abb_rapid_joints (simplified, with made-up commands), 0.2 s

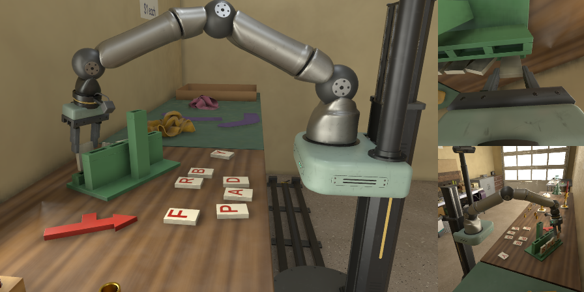R joints -2 58 31 63 -43 59 -117, 729 173 114, 23 -11 -97, 42 91 0, 49. Torso joints 457. Base. Camera 275 971 374, 10 -95 -30, -99 -11 0
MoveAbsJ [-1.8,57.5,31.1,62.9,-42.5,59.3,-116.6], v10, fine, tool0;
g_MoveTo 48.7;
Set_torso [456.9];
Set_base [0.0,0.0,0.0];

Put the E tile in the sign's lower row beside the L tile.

MoveAbsJ [-1.8,57.5,31.0,63.2,-42.6,59.1,-116.4], v10, fine, tool0;
g_MoveTo 38.8;
Set_base [0.0,0.1,0.0];
